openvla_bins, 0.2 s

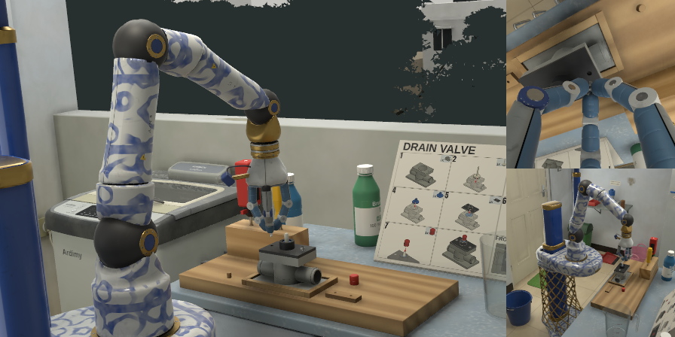R 36 119 1683, 7 97 22, 6 -23 97, 5, tips 0 -11 146, 8 5 146, -10 6 146. Base. Camera 1491, -7 -98 -20

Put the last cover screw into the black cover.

128 136 130 125 129 126 0 128 128 128 128 128 128 128 128 128 128 128 128
